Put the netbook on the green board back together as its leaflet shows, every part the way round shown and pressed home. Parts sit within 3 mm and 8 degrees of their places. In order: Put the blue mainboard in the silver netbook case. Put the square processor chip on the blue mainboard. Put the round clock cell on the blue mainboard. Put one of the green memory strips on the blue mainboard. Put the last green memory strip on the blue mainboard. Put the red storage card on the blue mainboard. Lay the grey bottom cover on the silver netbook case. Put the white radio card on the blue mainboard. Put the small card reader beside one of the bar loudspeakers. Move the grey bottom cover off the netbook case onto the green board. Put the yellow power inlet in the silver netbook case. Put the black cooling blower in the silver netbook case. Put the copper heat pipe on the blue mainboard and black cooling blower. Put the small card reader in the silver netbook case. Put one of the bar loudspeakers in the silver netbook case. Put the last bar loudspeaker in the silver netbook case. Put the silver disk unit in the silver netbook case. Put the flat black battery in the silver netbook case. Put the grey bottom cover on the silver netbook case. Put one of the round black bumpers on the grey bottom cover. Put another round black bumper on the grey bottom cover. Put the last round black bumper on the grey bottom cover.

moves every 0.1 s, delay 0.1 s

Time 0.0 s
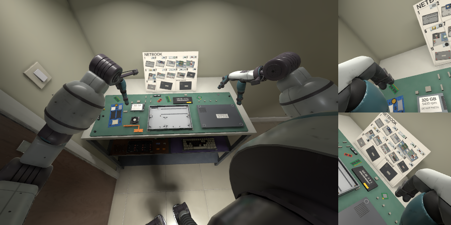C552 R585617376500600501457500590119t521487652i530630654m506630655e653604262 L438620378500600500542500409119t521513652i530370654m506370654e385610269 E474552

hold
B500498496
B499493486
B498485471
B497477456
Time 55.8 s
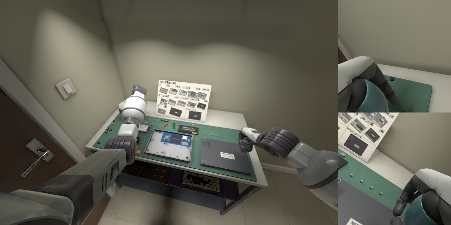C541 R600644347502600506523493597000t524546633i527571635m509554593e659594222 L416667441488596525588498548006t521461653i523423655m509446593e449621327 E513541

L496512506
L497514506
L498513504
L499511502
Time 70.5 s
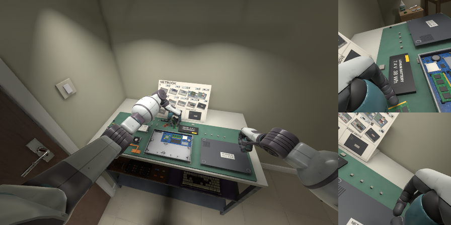C541 R600645347502600506523493597000t524546633i527571635m509554593e659594223 L513674416499596473400498497005t521461653i524424655m509446593e443612333 E513541

Lt500497500i500503500
Lt500496500
Li500504500
Lt500496500i501505500
L499502500t500496500i501506500
Lt500496500i501506500
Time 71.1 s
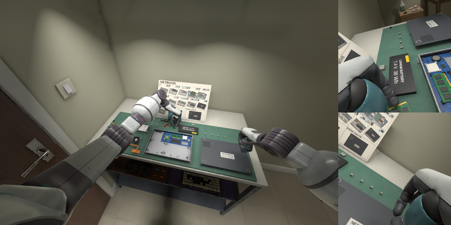C541 R600645347502600506523493597000t524546633i527571635m509554593e659594223 L513674416500596473400499497000t521456653i524426656m509446593e443612333 E513541

Lt500501500i501508499
Lt500498499i500505498
Lt501495498i501507497m500500498
Lt501491498i502509497m500501496
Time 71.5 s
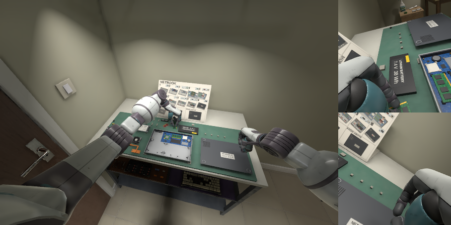C541 R600645347502600506523493597000t524546633i527571635m509554593e659594222 L513674416500596473400499497000t521456653i524430655m509446593e443612333 E513541

hold
Lm500500496
L499499499i501510497m500500496
L499495499m500500496
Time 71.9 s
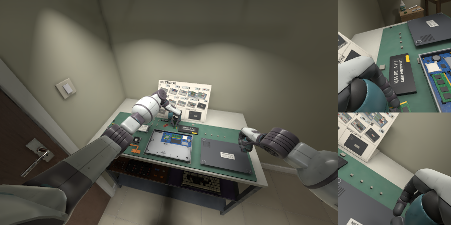C541 R600644347502600506523493597000t524546633i527571635m509554593e659594222 L513674416499596473400499497000t521455653i525430656m509446588e443612333 E513541

L499486499500501500500t501493498i501509497m500500496
L500478498500503500500t501495498i501506498m500500496
L500476492499510500500t501495499m500499498
L501479486499518500500m500499501
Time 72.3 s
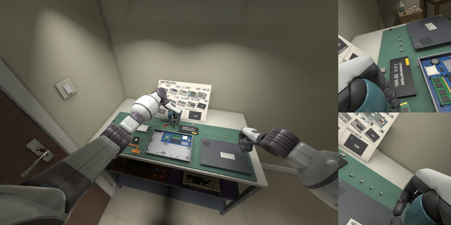C541 R600644347502600506523493597000t524546633i527571635m509554593e659594222 L513668415498596473400498500000t521456653i525431655m509446582e441611334 E513541

L502484482499524500500
L502488480498527500500
L501491479498528501500t501493498i500506498
L501493479498527501500t501492498i500507498m500500499
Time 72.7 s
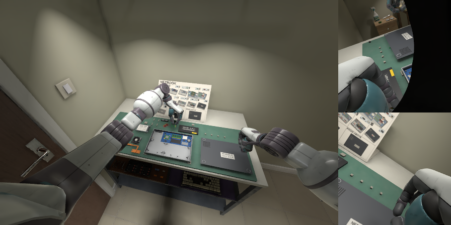C541 R600644347502600506523493597000t524546633i527571635m509554593e659594222 L513662408490596474405499533000t521456654i525431655m509445584e445607337 E513541

L501495478498527501500i501508498m500500498
L501496478498528501500t501491497m500500497e511489507
L501498478498528502500m500499497e505485508
L501498479499528502500m500499497e501483510
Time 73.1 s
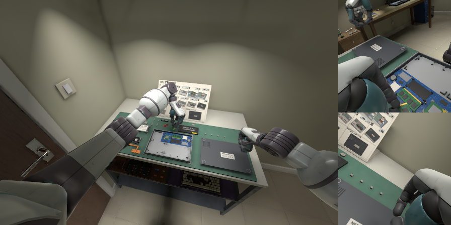C541 R600644347502600506523493597000t524546633i527571635m509554593e659594222 L512660399480596479425498566000t520456654i524431656m509445581e449603339 E513541

L500500478498528501500e500484509
L500500478498527501500e499484508
L501501478498527501500e498484508
L500501478499527502500e498482508
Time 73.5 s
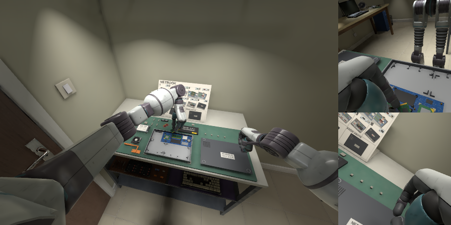C541 R600644347502600506523493597000t524546633i527571635m509554593e659594222 L512659391472595488455497589000t520456653i524431656m509444579e447597342 E513541

L500505477499527502500e497482508
L500504478499527501500e497480509
L500507478498526501500e499479509
L499509480499524501500e500480508
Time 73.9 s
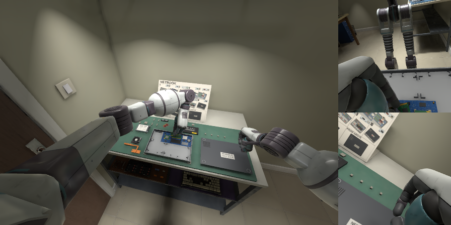C541 R600644347502600506523493597000t524546633i527571635m509554593e659594222 L512661382468595500492497600000t520456653i524431656m509444579e446589346 E513541

L500513486499518501500e503482506
L500517491499511500500e505487504
L500517495499505500500e506493503
L500511499t502492498e504495502
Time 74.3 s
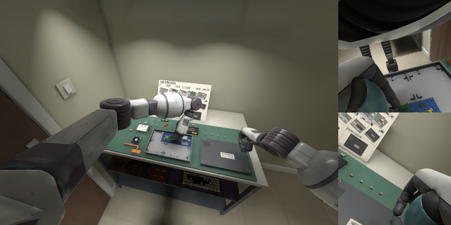C541 R600645347502600506523493597000t524546633i527571635m509554593e659594222 L512667377467594507514498599000t520456653i524431656m509444579e447584348 E513541

L500505501t502491498
Lt502494499i501507498m500501501
Lt502495499i501505498m500501503
Lm500501504
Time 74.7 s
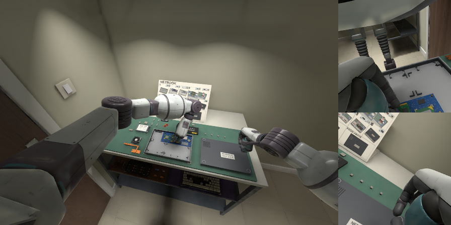C541 R600644347502600506523493597000t524546633i527571635m509554593e659594222 L512669377467594507515498599000t521456654i524431656m509445580e448583348 E513541

Lm500500504
L500501499m500500503
L500502499500501500500e500495502
L501503499501502499500e501492503
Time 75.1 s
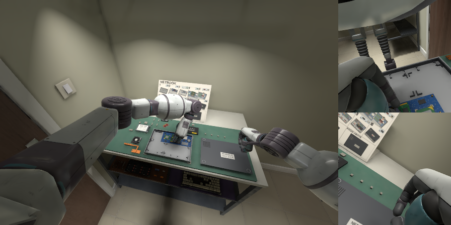C541 R600644347502600506523493597000t524546633i527571635m509554593e659594222 L512669377468594507515498599000t521456654i525431655m509445584e448583348 E513541

L501504499e501491502
L501504499501501499500e501494501
L500504499
L500504499
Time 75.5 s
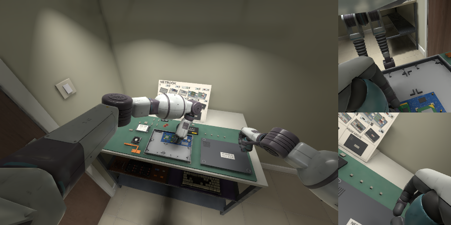C541 R600645348502600506523493597000t524546633i527571635m509554593e659594222 L512671377469595509517496598000t521456654i525431655m509445585e448581349 E513541

L500503500
hold
Lt501493498i501506498
Li501507498m500500499
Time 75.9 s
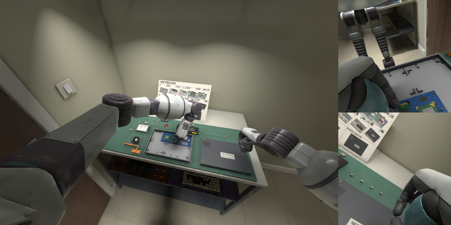C541 R600645348502600506523493597000t524546633i527571635m509554593e659594222 L512671377469595509517496598000t521456654i525431655m509445585e449581349 E513541

Lt501492498m500500498
Lt501491498i501508498m500500497
Lt501491497m500500497
L500501500t500493498i500505498m500500501
Lt500498499i499499499m500500507
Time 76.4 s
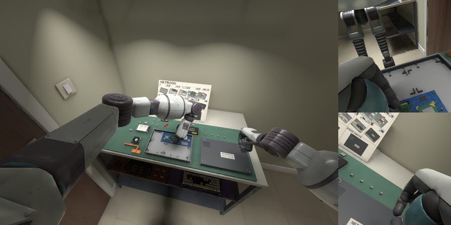C541 R600645347502600506523493597000t524546633i527571635m509554593e659594222 L512671377469595509517496598000t521456654i525431655m509445582e449581349 E513541

L500500500t500500499i499496499
Lt500501500i499496500m500500508
Li500496500
L500498500t501501500i500498500
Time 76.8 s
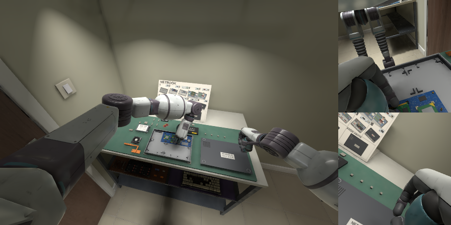C541 R600644347502600506523493597000t524546633i527571635m509554593e659594222 L512671376469595509517496598000t521457653i524427655m509445592e448581349 E513541

L500495500
L500492500
L500488500
L500485500
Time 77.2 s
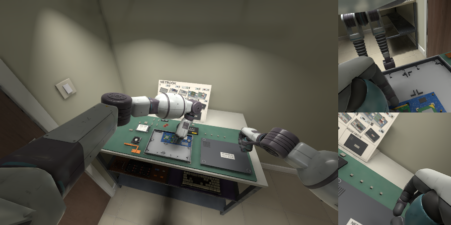C541 R600644347502600506523493597000t524546633i527571635m509554593e659594222 L512668376469595509517496598001t522458653i524426655m509445592e447579349 E513541

L500489500
L500495500
hold
hold
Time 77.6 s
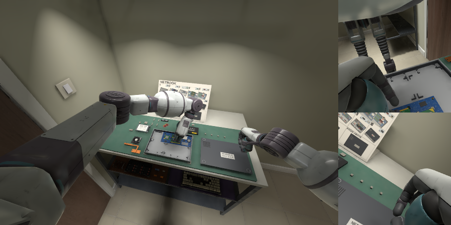C541 R600645347502600506523493597000t524546633i527571635m509554593e659594222 L512665376469595509517496598001t522458653i524426655m509445592e447578349 E513541

hold
L500494500e500488504
L500487500500499500500e499479506
L499481501500493499500e494481505
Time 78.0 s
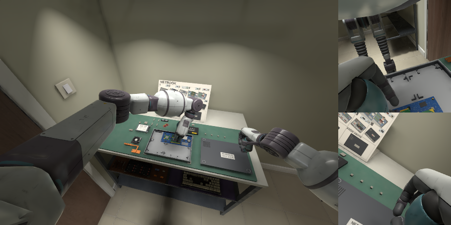C541 R600644347502600506523493597000t524546633i527571635m509554593e659594222 L512662376469595509517496599001t522458653i524426655m509445592e447574350 E513541

L499482501499485498500e487491501
L498486501499478498500e481499500
L498489502499473497500e476502499
L497493502499470497500e471504497
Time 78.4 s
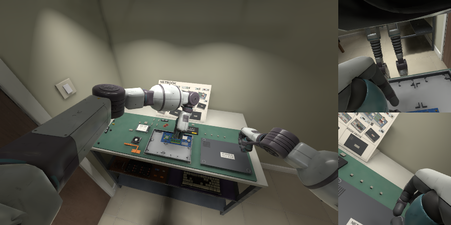C541 R600645347502600506523493597000t524546633i527571635m509554593e659594222 L512656376470595500489496599001t522458653i524426655m509445592e440572351 E513541

L498494502499469496500e468504495
L498497501500469496500e465508493
L497499501500469496500
L496499502501469496500
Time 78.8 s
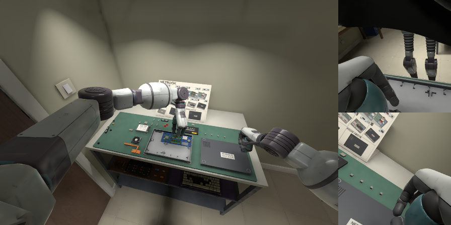C541 R600645347502600506523493597000t524546633i527571635m509554593e659594222 L511655377476596488448498586001t522458653i524426655m509445592e427574349 E513541

L497500501501470496500
L497500501501474497500
L498500500501479497500
L498500500501484497500
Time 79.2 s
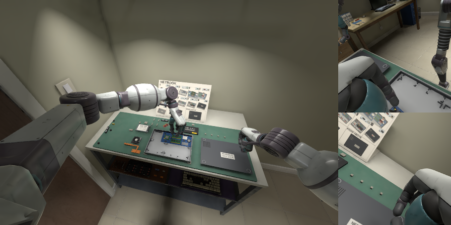C541 R600644347502600506523493597000t524546633i527571635m509554593e659594222 L511654377485597482421499561001t522458653i524426655m509445592e413576345 E513541

L499500500501488498500
hold
L500501500500498499500
hold
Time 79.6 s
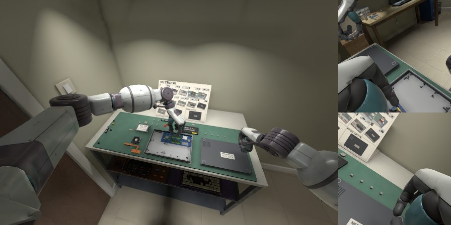C541 R600644347502600506523493597000t524546633i527571635m509554593e659594222 L511654377488598482415500553001t522458653i524426655m509445592e408577343 E513541

hold
hold
Le500504499
Le500516495
Le501528491
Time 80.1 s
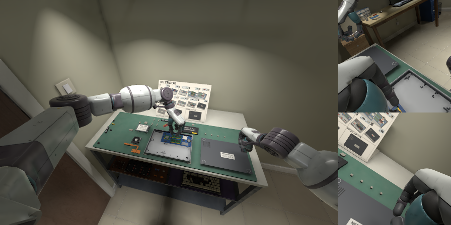C541 R600644347502600506523493597000t524546633i527571635m509554593e659594222 L511654377489598481415500553001t522458653i524426655m509445592e408580342 E513541

Le503532489
Le504532488
Le506532488
Le508532488
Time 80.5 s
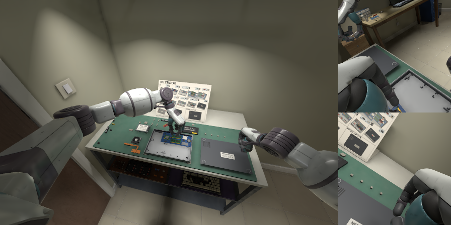C541 R600644348502600506523493597000t524546633i527571635m509554593e659594222 L511654377489598481415501553001t522458653i524426655m509445592e409593337 E513541

Le510532488
Le512531487
Le514531486
Le517530486
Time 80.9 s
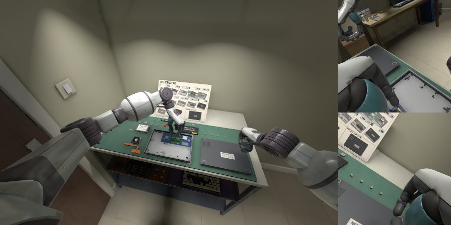C541 R600644347502600506523493597000t524546633i527571635m509554593e659594222 L511654377489598481415501552001t522458653i524426655m509445592e414606332 E513541

Le518529486
Le520529486
Le523528486
Le525526486
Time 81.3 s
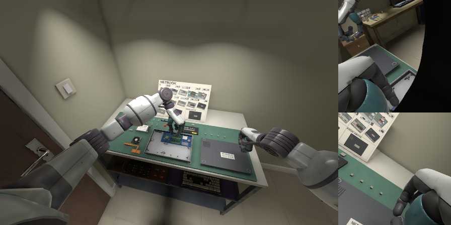C541 R600644347502600506523493597000t524546633i527571635m509554593e659594222 L510654377489598481415501552001t522458653i524426655m509445592e421618326 E513541

Le526524486
Le519517490
hold
hold
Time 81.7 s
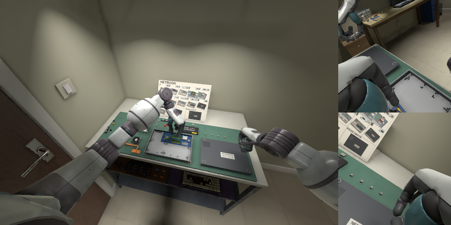C541 R600645347502600506523493597000t524546633i527571635m509554593e659594222 L510655377489598481415501552001t522458653i524426655m509445592e428625321 E513541

hold
hold
hold
R494501504500498500500t500497500i500503500 L493499502501496500500e487497500
